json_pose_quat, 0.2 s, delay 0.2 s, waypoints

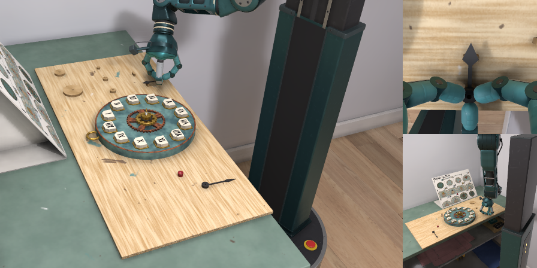R 241 -289 19, 0 0 -100, -74 -67 0, 12, tips 0 -15 136, 12 7 136, -12 7 136. Base. Camera 1219 749 889, -61 -53 -60, -70 71 9
{"arm": {"position": [0.241, -0.289, 0.019], "rotation": [0.001, 0.914, -0.407, 0.002], "gripper": 0.012, "thumb": [0.000, -0.015, 0.136], "index": [0.012, 0.007, 0.136], "middle": [-0.012, 0.007, 0.136]}, "base": [0.000, 0.000, 0.000]}

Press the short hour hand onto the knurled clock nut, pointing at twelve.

{"arm": {"position": [0.256, -0.275, 0.059], "gripper": 0.000, "thumb": [0.000, -0.010, 0.133], "index": [0.006, 0.003, 0.131], "middle": [-0.006, 0.003, 0.132]}, "base": [0.000, 0.000, -0.001]}
